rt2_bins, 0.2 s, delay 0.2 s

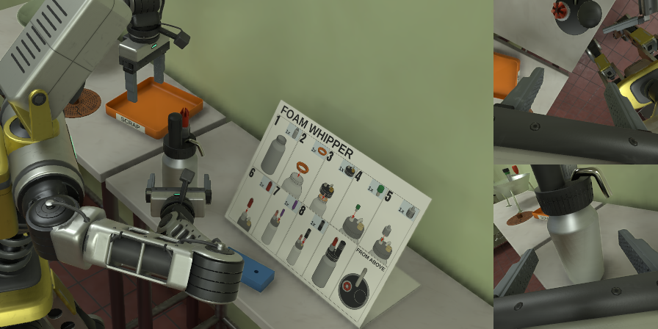R 337 36 120, 27 94 -19, 96 -28 0, 106. L 291 140 303, 0 0 -100, -77 -64 0, 80. Base. Camera -15 -1306 1262, 28 74 -62, 95 -31 5

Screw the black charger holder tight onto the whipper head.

0 128 128 128 128 128 128 9 128 128 128 128 128 128 69 128 128 128
